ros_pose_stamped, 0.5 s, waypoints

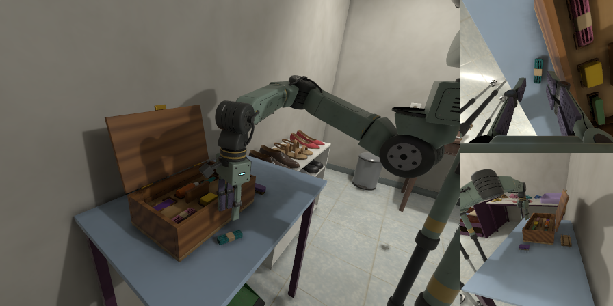R 560 316 112, 1 1 -100, 94 -35 0, 38. Base. Camera 263 697 456, 58 -73 -36, -77 -63 3
pose: {position: {x: 0.5596, y: 0.3159, z: 0.1118}, orientation: {x: -0.821, y: -0.572, z: -0.005, w: 0.001}}
gripper: {position: 0.0383}
base: {forward: 0.0000, left: 0.0000, turn_left: 0.000}

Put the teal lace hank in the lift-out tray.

pose: {position: {x: 0.5615, y: 0.3076, z: 0.0236}, orientation: {x: -0.835, y: -0.549, z: 0.002, w: 0.001}}
base: {forward: 0.0001, left: 0.0001, turn_left: 0.000}
